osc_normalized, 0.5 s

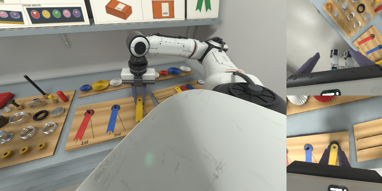R 333 -302 54, 0 0 -100, -79 -61 0, 29. L 382 198 248, 0 0 -100, 30 -95 0, 128. Base. Head -52 46. Camera 120 -63 415, 43 -55 -72, -78 -62 0

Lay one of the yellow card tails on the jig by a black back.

[-0.001, 0.002, -0.082, 0.000, 0.000, 0.000, 0.62, 0.000, 0.000, 0.000, 0.000, 0.000, 0.000, -1.00, 0.000, 0.000, 0.000, 0.000, 0.000]
